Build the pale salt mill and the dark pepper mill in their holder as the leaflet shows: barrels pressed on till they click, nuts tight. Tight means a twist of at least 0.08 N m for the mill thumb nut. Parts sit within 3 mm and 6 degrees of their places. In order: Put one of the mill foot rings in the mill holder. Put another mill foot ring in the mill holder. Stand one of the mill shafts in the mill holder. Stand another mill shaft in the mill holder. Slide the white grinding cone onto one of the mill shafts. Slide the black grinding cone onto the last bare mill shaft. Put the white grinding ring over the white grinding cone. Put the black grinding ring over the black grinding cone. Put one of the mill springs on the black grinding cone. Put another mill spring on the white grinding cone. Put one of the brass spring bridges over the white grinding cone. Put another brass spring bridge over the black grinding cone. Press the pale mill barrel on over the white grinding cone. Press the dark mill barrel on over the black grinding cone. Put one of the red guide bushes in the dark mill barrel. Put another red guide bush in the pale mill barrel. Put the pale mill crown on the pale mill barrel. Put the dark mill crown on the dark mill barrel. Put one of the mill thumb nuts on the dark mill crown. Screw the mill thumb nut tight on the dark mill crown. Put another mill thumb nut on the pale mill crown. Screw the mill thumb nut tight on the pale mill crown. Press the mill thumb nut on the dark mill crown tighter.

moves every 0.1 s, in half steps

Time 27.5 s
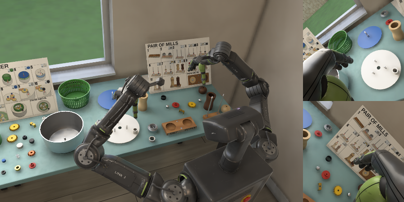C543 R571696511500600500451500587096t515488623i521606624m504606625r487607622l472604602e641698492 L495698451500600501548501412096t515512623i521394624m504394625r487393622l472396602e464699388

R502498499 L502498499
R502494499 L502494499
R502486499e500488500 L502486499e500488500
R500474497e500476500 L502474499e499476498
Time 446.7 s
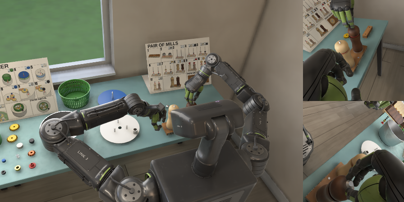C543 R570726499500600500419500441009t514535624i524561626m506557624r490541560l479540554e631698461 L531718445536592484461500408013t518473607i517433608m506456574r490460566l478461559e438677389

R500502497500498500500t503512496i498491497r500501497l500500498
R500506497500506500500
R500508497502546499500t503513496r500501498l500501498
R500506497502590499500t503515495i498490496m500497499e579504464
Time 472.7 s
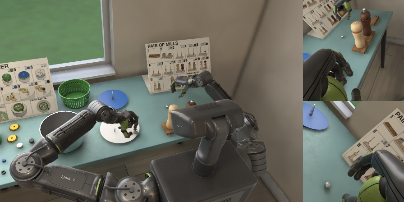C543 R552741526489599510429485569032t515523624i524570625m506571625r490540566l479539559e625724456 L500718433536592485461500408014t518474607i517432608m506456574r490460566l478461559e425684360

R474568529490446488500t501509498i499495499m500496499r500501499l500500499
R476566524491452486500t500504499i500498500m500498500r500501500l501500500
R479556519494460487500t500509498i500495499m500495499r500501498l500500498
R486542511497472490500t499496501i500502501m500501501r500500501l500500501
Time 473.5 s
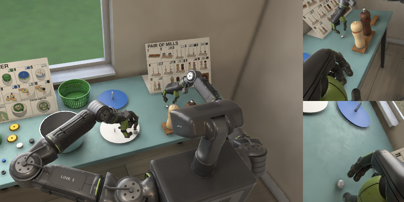C543 R546759532499600499405499533029t515525624i523569626m506569625r490540566l478539560e604717461 L500718433536592485461500408014t518474607i517432608m506456574r490460566l478461559e425684360

hold
hold
hold
hold
L504498499
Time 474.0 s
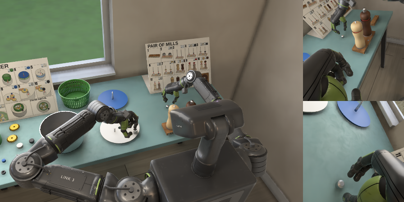C543 R546759532499600500405499533029t515525624i523569626m506569626r490540566l478539560e604717461 L500718433536592485461500408014t518474607i517432608m506456574r490460566l478461559e425684360

hold
hold
hold
R496508495
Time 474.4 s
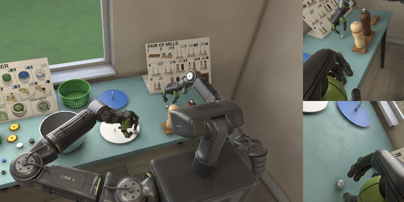C543 R546760532499600500406499533029t515525624i523569626m506569626r490540566l478539560e604717461 L501718433536592485461500408014t518474607i517432608m506456574r490460566l478461559e425684360

R491520492
R490530490
R492534491t500501500i500498500m500499500
R498528494t501505499i500496499m500497499r500500499l501500499
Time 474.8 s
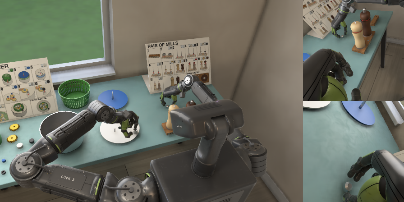C543 R543767531499600499406500533029t515525624i523568626m506569625r490540566l478539560e603720460 L501718433536592485461500408014t518474607i517432608m506456574r490460566l478461559e425684360

R500518497t500501500i500498500m500499500r500499500l501500500
R502506499t501505499i500497499m500497499r500500499l500500499
Rt500498500i500501500m500501500r500500501l500500501
Rt500504499i500497499m500497499r500500499l500500499
Rt500502501i500497501m500496501r500500501l501500500
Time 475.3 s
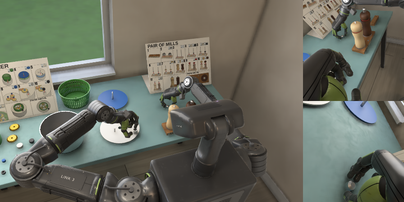C543 R544768531499600500406499533024t515528624i523566625m506567625r490540566l479539560e602721460 L501718433536592485461500408014t518474607i517432608m506456574r490460566l478461559e425684360

Rt500502501
Rt500502501i500496501m500496501l500500501
Rt500504501i500494500m500494500
Rt500505500i500493499m500494499
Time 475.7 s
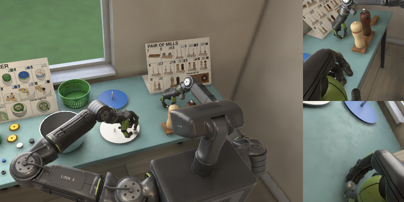C543 R544768531499600500406499533015t515531625i523561626m506561626r490540566l479539560e602721460 L501718433536592485461500408014t518474607i517432608m506456574r490460566l478461559e425684360

Rt500505500i500493500m500494500
Rt500503499i500498499m500498499
Rt500509497i500497498m500497498r500500499l500500499
Rt501515495i499495497m500494496r500500497l501500497
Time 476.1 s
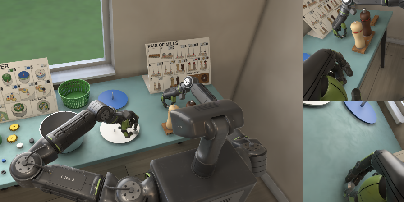C543 R544768531499600500406499533011t515532625i524557626m506559626r490540566l479539560e602721460 L501718433536592485461500408014t518474607i517432608m506456574r490460566l478461559e425684360

Rt502517494i499493497m499493496
Rt502515495m499492497r500500497
Rr500500497l501500497
Rr500500497
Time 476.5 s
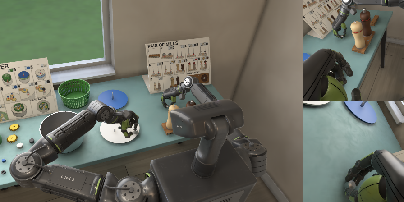C543 R544768531499600500406499533008t515535624i525557625m506559625r490540563l479539557e602721460 L501718433536592485461500408014t518474607i517432608m506456574r490460566l478461559e425684360

Rr500500497
Ri498492498r500500497l500500498
R502494499
R502486496r500501497l500500498
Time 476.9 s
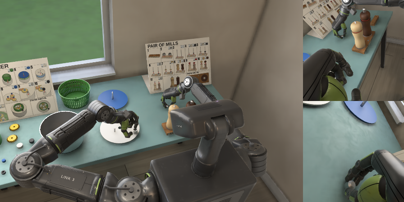C543 R544768531499600500406499533008t515535624i525557626m506559625r491540559l479539554e602721460 L501718433536592485461500408014t518474607i517432608m506456574r490460566l478461559e425684360

R501470492500494500500
R501450486500486500500
R501424476500478500500i498492497r499501499l500501499
R501406463500468500500
